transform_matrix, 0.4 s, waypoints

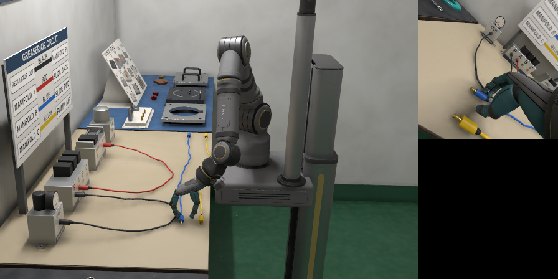R 262 310 839, 3 6 -100, 100 -10 2, 26, tips 13 20 104, 20 58 106, 5 59 105. Base. Camera 195 1597 1558, 0 -94 -35, -100 -1 3
matrix: 0.094 0.995 0.031 0.262 0.993 -0.096 0.064 0.310 0.066 0.025 -0.997 0.839; gripper: 0.026; thumb: 0.013 0.020 0.104; index: 0.020 0.058 0.106; middle: 0.005 0.059 0.105
base: 0.000 0.000 0.000

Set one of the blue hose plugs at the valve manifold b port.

matrix: 0.094 0.995 0.029 0.264 0.993 -0.096 0.063 0.309 0.065 0.023 -0.998 0.830; gripper: 0.012; thumb: 0.013 0.030 0.102; index: 0.019 0.051 0.105; middle: 0.005 0.054 0.104
